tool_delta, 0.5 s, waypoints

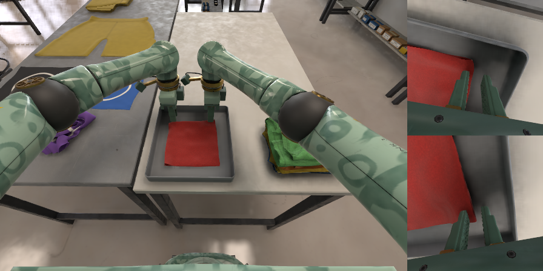R 25 474 430, 0 99 -11, 1 11 99, 20. L -108 474 431, 0 99 -12, 1 12 99, 20. Base. Head 0 54. Camera 514, 0 81 59, 100 0 0

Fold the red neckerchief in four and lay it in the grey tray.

R499492459499500500500 L499493460499500500500 B500500500
